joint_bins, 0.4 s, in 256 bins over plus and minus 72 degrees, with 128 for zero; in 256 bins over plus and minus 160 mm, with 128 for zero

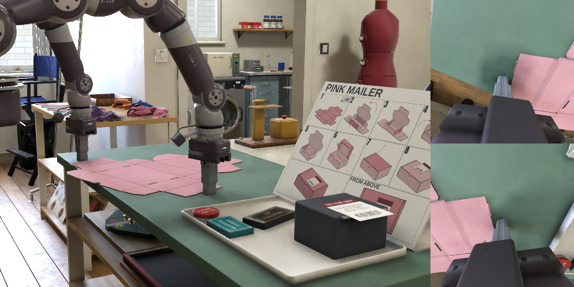R joints 17 67 7 76 0 30 -20, 513 -325 12, 0 0 -100, 6 -100 0, 0. L joints 4 51 30 76 0 23 0, 483 218 12, 1 0 -100, 6 -100 0, 0. Torso joints 836. Base. Camera -349 -1264 357, 67 72 -18, 73 -68 0

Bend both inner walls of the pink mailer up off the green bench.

127 128 128 128 128 128 129 0 127 128 128 128 128 129 129 0 128 128 128 128
